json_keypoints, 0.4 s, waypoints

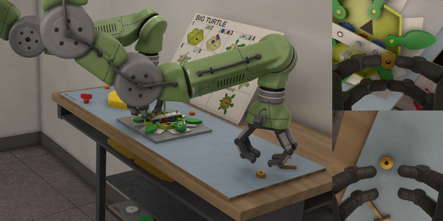R 499 -362 36, 0 0 -100, -49 87 0, 27, tips 18 -21 130, 18 21 131, -18 22 131, -18 -21 131. L 422 19 41, 0 0 -100, -88 -47 0, 15, tips 18 16 131, 18 -15 131, -18 -7 127, -18 7 127. Base. Camera -344 -1142 522, 55 77 -31, 82 -57 5
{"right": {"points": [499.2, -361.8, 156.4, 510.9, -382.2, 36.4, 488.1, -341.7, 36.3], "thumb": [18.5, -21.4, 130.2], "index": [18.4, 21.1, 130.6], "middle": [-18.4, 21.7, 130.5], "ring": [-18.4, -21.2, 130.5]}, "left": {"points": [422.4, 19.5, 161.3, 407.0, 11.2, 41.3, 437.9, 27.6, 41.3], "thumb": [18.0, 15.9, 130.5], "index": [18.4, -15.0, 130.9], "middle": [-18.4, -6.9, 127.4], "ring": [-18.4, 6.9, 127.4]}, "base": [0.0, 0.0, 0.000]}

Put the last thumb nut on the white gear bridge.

{"right": {"points": [499.1, -361.7, 156.3, 510.9, -382.1, 36.3, 488.0, -341.5, 36.2], "index": [18.4, 20.9, 130.5], "middle": [-18.4, 21.7, 130.4], "ring": [-18.4, -20.6, 130.4]}, "left": {"points": [421.5, 19.2, 160.8, 407.0, 10.3, 40.8, 436.1, 28.2, 40.9], "thumb": [18.0, 16.3, 129.9], "index": [18.4, -14.5, 131.1], "middle": [-18.4, -7.2, 127.4], "ring": [-18.4, 7.7, 127.5]}, "base": [0.1, -0.1, 0.000]}
